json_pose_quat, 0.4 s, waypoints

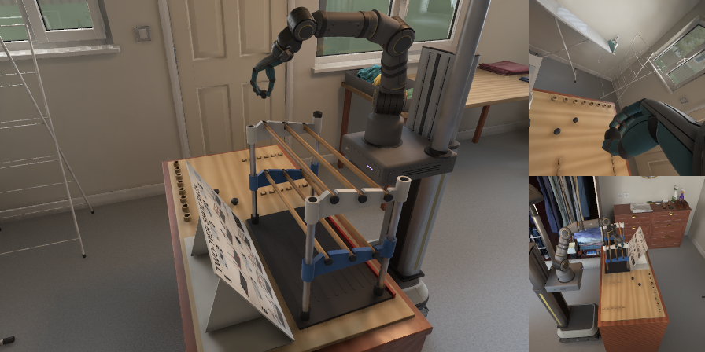R 542 48 403, 0 0 -100, 71 -71 0, 18, tips 13 26 105, 19 55 104, 3 57 103. Base. Camera 835 987 704, -25 -82 -51, -95 30 -2
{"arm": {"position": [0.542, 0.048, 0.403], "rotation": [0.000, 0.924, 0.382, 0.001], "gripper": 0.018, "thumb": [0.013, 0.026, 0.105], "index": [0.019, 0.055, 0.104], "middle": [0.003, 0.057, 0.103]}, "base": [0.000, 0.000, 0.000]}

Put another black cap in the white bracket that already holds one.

{"arm": {"position": [0.542, 0.047, 0.403], "rotation": [0.000, 0.924, 0.382, 0.002], "gripper": 0.003, "thumb": [0.012, 0.038, 0.101], "index": [0.018, 0.051, 0.103], "middle": [0.004, 0.052, 0.101]}, "base": [0.030, 0.045, 0.002]}
